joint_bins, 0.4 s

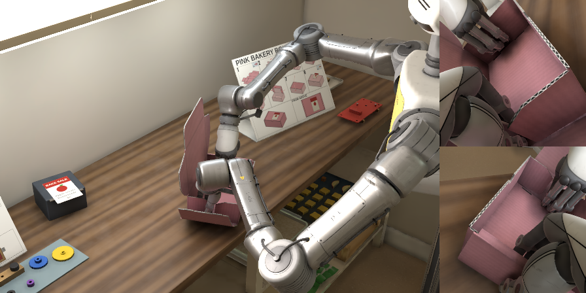R joints 70 52 -83 105 94 -48 -31, 585 -116 30, 0 -13 -99, -4 99 -13, 4, tips 17 40 133, 25 60 134, 6 61 134, -11 61 130. L joints 37 41 -46 111 59 -63 -23, 600 98 19, 19 3 -98, -18 98 -1, 0, tips 16 -36 134, 24 -51 134, 7 -53 133, -11 -54 130. Torso joints 771. Base. Camera 222 1409 1063, 22 -83 -52, -96 -26 2

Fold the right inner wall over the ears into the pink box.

128 128 128 128 128 128 128 0 127 128 128 128 128 128 128 128 128 128 128 128 128 128 128 128 128 128 128 52 127 135 128 128 117 126 128 120 129 128 120 129 128 128 128 128
